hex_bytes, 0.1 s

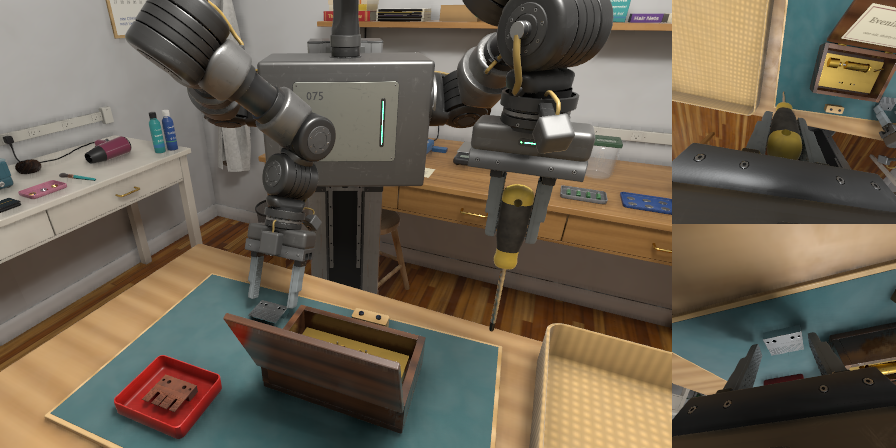R -114 445 578, -16 90 -41, 93 0 -37, 66. L 202 228 421, 1 100 0, -89 1 45, 33. Camera 488, 0 47 88, 100 1 0

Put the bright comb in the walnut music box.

81380282D80980380B674800800800800800800FEF
